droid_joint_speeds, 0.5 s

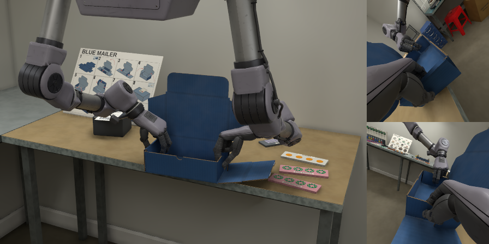R joints -9 13 74 -119 90 82, 236 -140 848, -32 21 -92, 3 98 21, 0, tips 14 40 124, 21 52 125, 5 53 125, -12 42 56, -28 39 51. L joints -28 4 96 -132 60 73, 238 93 839, 21 -1 -98, -11 99 -3, 20, tips 15 -31 124, 22 -66 125, 5 -66 125, -12 -43 55, -28 -40 51. Torso joints 628. Base. Camera -983 -604 1415, 85 42 -32, 44 -90 1

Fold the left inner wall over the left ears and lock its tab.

[0.00, 0.00, 0.00, 0.00, 0.00, 0.00, 1.00, 0.000, 0.000, 0.000, 0.000, 0.000, 0.000, 0.000, 0.000, 0.000, 0.000, 0.000, 0.000, 0.000, 0.000, 0.000, -0.02, -0.07, 0.17, -0.30, 0.10, 0.21, 0.82, 0.000, 0.000, 0.000, 0.001, 0.002, 0.000, 0.000, 0.003, 0.001, 0.000, 0.000, 0.000, 0.000, 0.000, 0.000, 0.000, 0.000, 0.000, 0.000]
